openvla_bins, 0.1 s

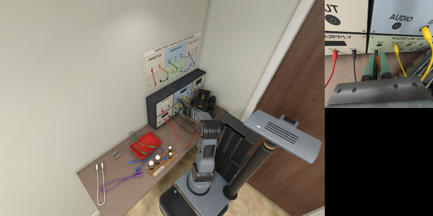R 147 15 1308, -39 -9 91, 68 -70 22, 11. Base. Camera 1039, 1 -73 -68

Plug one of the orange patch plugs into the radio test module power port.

128 128 133 127 122 132 0 128 128 128
